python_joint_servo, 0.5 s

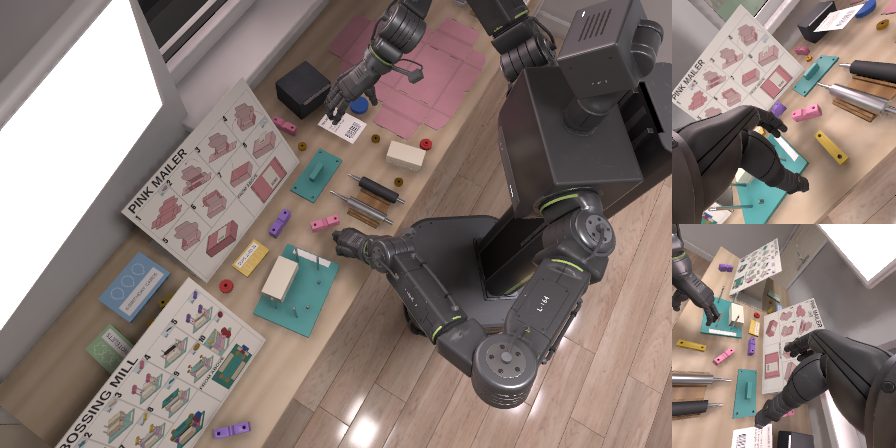R joints 133 50 -110 122 92 -62 50, 462 -122 328, 0 0 -100, 91 41 0, 81, tips 13 -10 103, 18 89 104, 3 90 105, -11 90 102, -24 88 86. L joints 105 52 -120 121 66 -37 37, 472 123 123, 0 1 -100, -72 70 0, 66, tips 12 0 105, 20 -78 105, 5 -78 105, -8 -34 55, -18 -32 50. Torso joints 681. Base. Camera 562 492 1178, -5 -38 -92, -100 7 2
right.servo_j([2.318, 0.880, -1.928, 2.132, 1.607, -1.081, 0.866])
right.gripper.move(0.081)
right.move_thumb(0.013, -0.010, 0.103)
right.move_index(0.018, 0.089, 0.104)
right.move_middle(0.003, 0.090, 0.105)
right.move_ring(-0.011, 0.090, 0.102)
right.move_little(-0.024, 0.088, 0.086)
left.servo_j([1.840, 0.913, -2.100, 2.116, 1.155, -0.653, 0.639])
left.gripper.move(0.066)
left.move_thumb(0.012, 0.000, 0.105)
left.move_index(0.020, -0.078, 0.105)
left.move_middle(0.005, -0.078, 0.105)
left.move_ring(-0.008, -0.034, 0.055)
left.move_little(-0.018, -0.032, 0.050)
torso.move(0.681)
base.move(0.000, 0.000, 0.000)

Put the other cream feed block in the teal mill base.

right.servo_j([2.320, 0.881, -1.927, 2.131, 1.609, -1.082, 0.865])
left.servo_j([1.787, 0.578, -2.073, 2.133, 1.246, -0.538, 0.433])
left.move_thumb(0.013, 0.001, 0.105)
left.move_middle(0.005, -0.079, 0.105)
left.move_little(-0.018, -0.032, 0.049)
